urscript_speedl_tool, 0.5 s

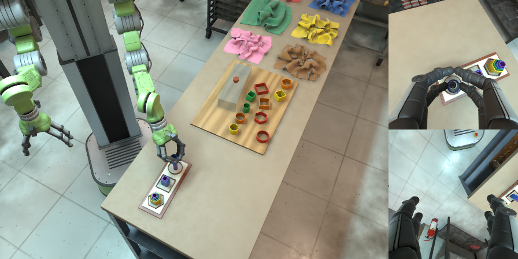R -530 964 624, 4 99 -11, 98 -1 22, 126, tips 18 -74 147, 18 74 147, -18 74 147, -18 -74 147. L -96 1119 654, 35 84 -42, -77 -1 -64, 0, tips 18 9 143, 18 -6 143, -18 -18 146, -18 19 146. Base. Camera 1237, -2 82 58, 100 2 0

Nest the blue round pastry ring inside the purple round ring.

speedl(in_tool([0.000, 0.000, 0.000, 0.00, 0.00, 0.00]), a=5) # right
rq_move(0) # right
set_thumb([0.000, 0.000, 0.000]) # right
set_index([0.000, 0.000, 0.000]) # right
set_middle([0.000, 0.000, 0.000]) # right
set_ring([0.000, 0.000, 0.000]) # right
speedl(in_tool([-0.023, -0.003, 0.029, 0.00, 0.00, 0.00]), a=5) # left
rq_move(255) # left
set_thumb([0.000, 0.000, 0.000]) # left
set_index([0.000, 0.000, 0.000]) # left
set_middle([0.000, 0.000, 0.000]) # left
set_ring([0.000, 0.000, 0.000]) # left
set_base([0.000, 0.000, 0.000])
